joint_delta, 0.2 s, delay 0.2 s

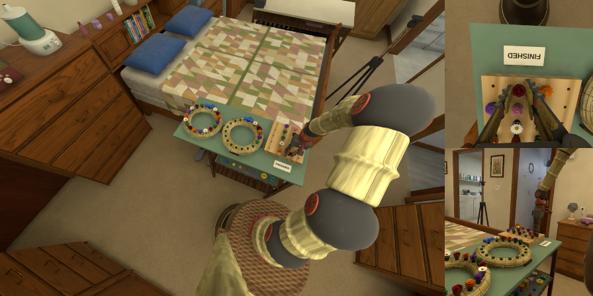R joints 12 19 34 99 0 27 -9, 528 -105 859, 0 0 -100, 6 100 0, 29. Torso joints 246. Base. Camera 39 206 1717, 43 12 -89, 26 -97 0

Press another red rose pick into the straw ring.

R498466483514502536501494 B500500500
